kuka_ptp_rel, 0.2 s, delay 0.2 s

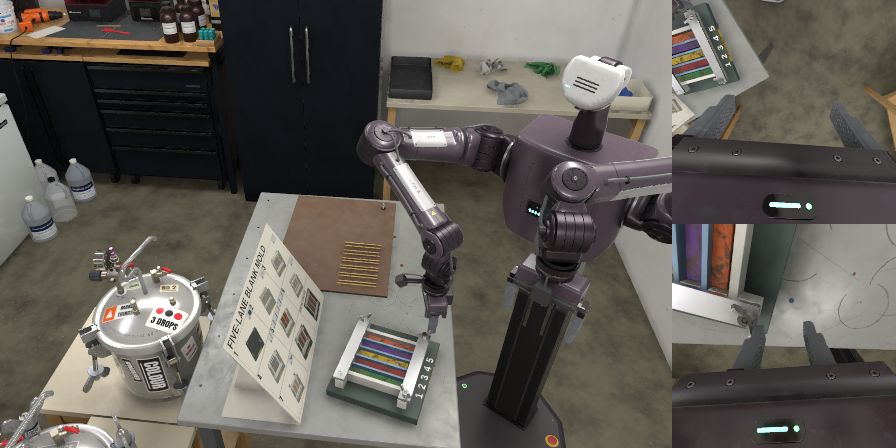R joints 105 39 -123 120 -64 -1 36, 384 -156 81, 0 0 -100, -75 -66 0, 43. L joints 146 14 -131 84 -77 55 146, 511 122 405, 0 0 -100, 0 100 0, 110. Torso joints 938. Base. Camera 1259 277 1162, -59 -51 -62, -65 76 -1

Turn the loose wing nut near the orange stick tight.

R: PTP_REL {A1 0.61, A2 -0.34, A3 -1.15, A4 -3.43, A5 0.99, A6 1.66, A7 -7.84}
R: GRIP(43.4)
L: PTP_REL {A1 -0.01, A2 -0.01, A3 0.10, A4 0.09, A5 0.01, A6 -0.07, A7 0.15}
